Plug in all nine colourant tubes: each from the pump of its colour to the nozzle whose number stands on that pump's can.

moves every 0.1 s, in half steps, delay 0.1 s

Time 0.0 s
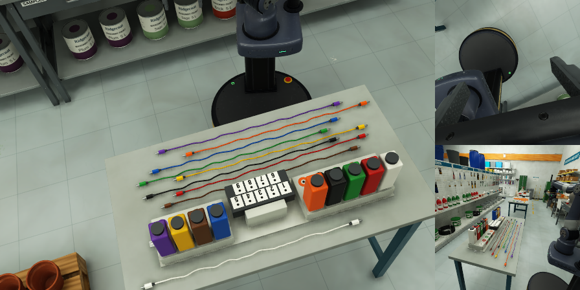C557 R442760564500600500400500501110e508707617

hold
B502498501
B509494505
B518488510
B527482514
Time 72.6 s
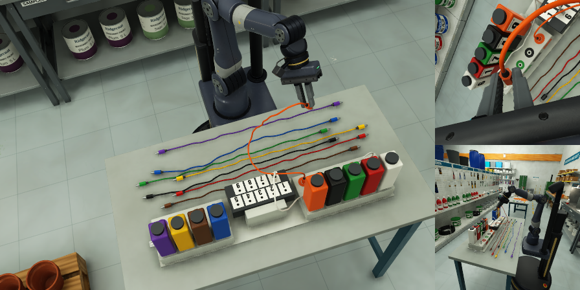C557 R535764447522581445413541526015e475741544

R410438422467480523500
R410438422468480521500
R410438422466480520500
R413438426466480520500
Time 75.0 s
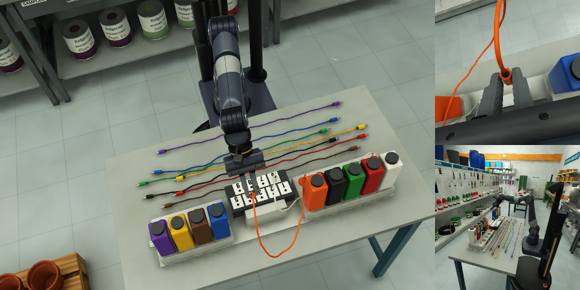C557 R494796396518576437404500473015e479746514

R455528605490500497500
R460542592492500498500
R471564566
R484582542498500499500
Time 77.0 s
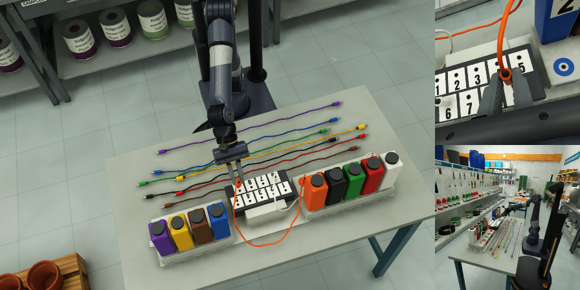C557 R484823418519571432404500473015e476742532

hold
R500512500497500501500
R500524500496500503500
R500530500496500503500
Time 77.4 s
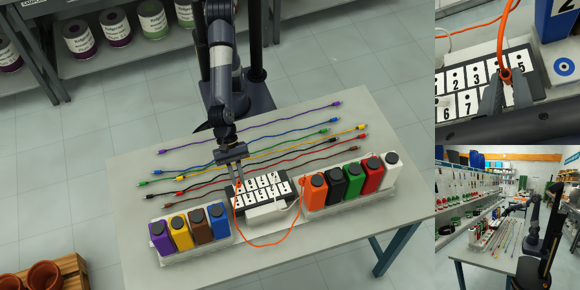C557 R484826418519570431404499473015e476742530

R500528500
R499522502
R499514502
R499508502
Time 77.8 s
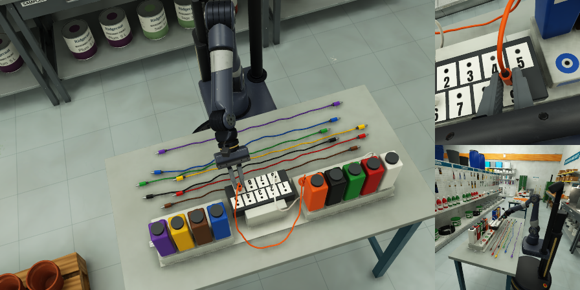C557 R484831418518569430404498473015e476742528

hold
hold
R500510500
R499516502
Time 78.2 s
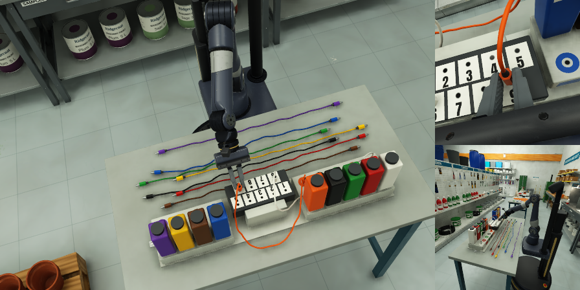C557 R484831418518569430404498473015e476742527

R501526503
R500534504502500501500
R500540504
R499546506506500501500
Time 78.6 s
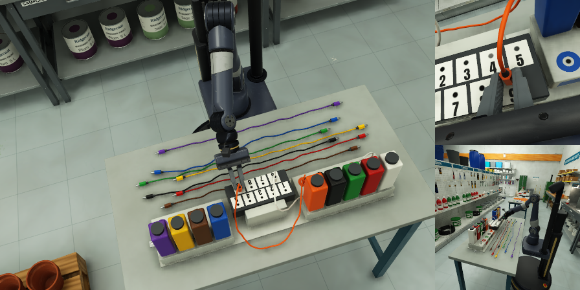C557 R484834418518567428404497473015e476742526

R500542504
R500538504
R501530503
R502520501
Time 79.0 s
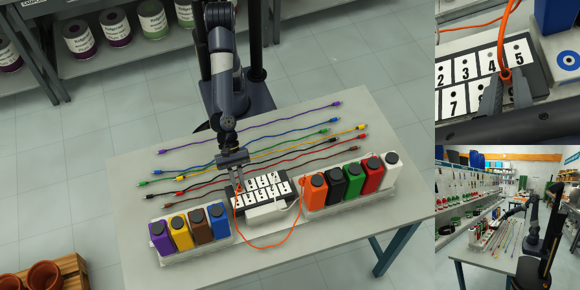C557 R484834418518566427404497474015e476743526

R500510500
R501500498
R501498498
hold
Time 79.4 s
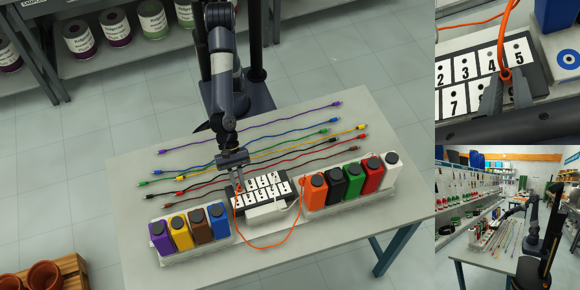C557 R484834418518569430404498473015e476743526

hold
hold
R500500500
hold
hold
hold
R500500500500500500500
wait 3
R500500500500500500510
R500500500500500500509
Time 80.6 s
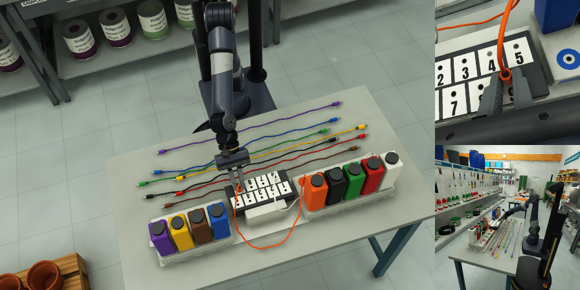C557 R484834418518569430404498473015e476743526

hold
hold
R499498502
R498492508
